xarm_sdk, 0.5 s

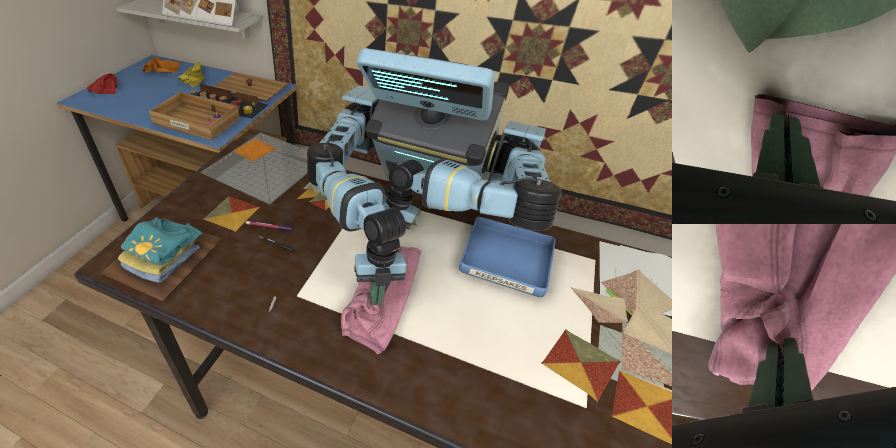R 622 56 47, 19 4 -98, -55 83 -7, 3. L 409 -10 31, 23 -13 -96, -5 99 -14, 3. Base. Camera 1247 284 900, -65 -35 -68, -46 89 -1
right.set_servo_cartesian([622.4, 56.1, 47.1, -176.0, 10.3, -145.8])
right.set_gripper_position(23)
left.set_servo_cartesian([408.7, -10.3, 31.2, -171.8, 13.1, -175.5])
left.set_gripper_position(20)
base.move(0.0, 0.0, 0.0)

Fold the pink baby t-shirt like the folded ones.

right.set_servo_cartesian([622.7, 53.5, 47.5, -175.9, 9.9, -145.0])
right.set_gripper_position(0)
left.set_servo_cartesian([408.2, -11.5, 32.2, -171.7, 13.1, -175.5])
left.set_gripper_position(0)
base.move(0.0, 0.1, 0.0)
